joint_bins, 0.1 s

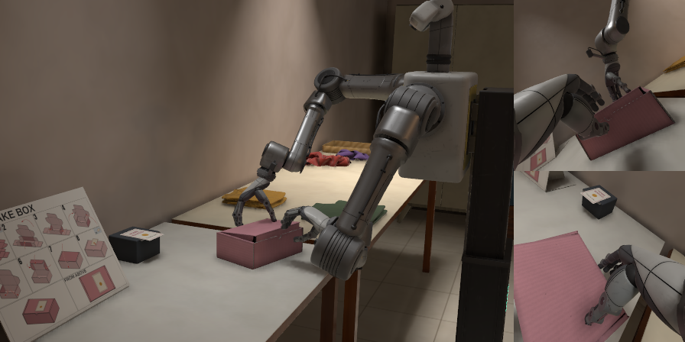R joints 87 40 -120 103 48 -28 99, 600 -46 871, -33 15 -93, 91 30 -28, 96, tips 9 -6 134, 25 106 136, 7 106 136, -11 106 131. L joints 17 36 -84 111 -72 -72 103, 442 37 884, 74 -18 -64, -63 15 -76, 35, tips 15 -26 134, 25 -80 137, 7 -75 136, -11 -75 131. Torso joints 800. Base. Camera -173 1750 1429, 39 -90 -19, -92 -40 2

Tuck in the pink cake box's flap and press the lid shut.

120 131 134 129 112 124 133 230 128 128 128 128 128 128 128 128 128 128 128 128 127 139 130 135 129 130 132 82 128 128 128 128 129 127 128 128 128 128 127 128 128 128 128 128
